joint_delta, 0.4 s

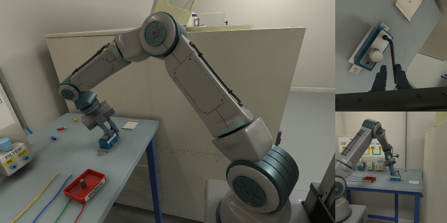R joints 36 40 29 85 -37 80 -127, 535 -230 78, -33 -26 -91, -70 -58 42, 18. Torso joints 501. Base. Camera 184 312 453, 20 -87 -44, -98 -20 -5

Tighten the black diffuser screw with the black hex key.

R479528487448532526569495 B500500500
